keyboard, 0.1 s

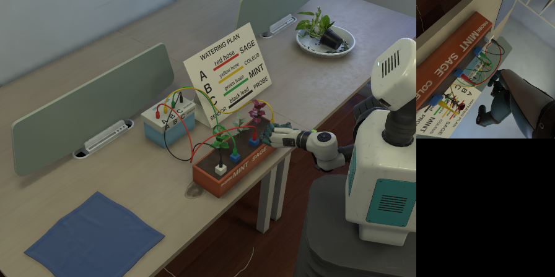R 220 1086 1239, -25 16 96, -95 16 -27, 32, tips 16 14 108, 15 79 109, 7 44 74, -10 40 66, -22 39 59. Base. Camera 1296, 0 68 74, 100 0 0

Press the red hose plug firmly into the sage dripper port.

> d2 r1 s2 B -18 11 0.0
